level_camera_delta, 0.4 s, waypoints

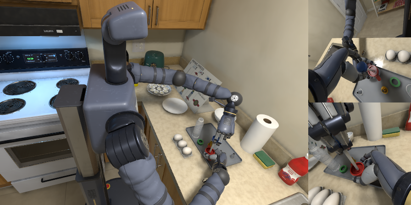R 387 760 564, -29 56 78, 94 0 35, 31, tips 16 15 125, 16 77 125, 6 45 63, -10 43 56, -22 42 51. L 385 642 568, 0 100 0, 39 -1 92, 42, tips 16 -19 124, 23 -75 125, 6 -76 125, -10 -41 56, -22 -41 51. Base. Camera 1719, 5 61 79, 100 -9 0

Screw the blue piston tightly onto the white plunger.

R500501500499500499485t500521496i501478495r501499501l501499501 L499501500500415501508t499505500i501496500m501497500r500501506l501504507 B500500500
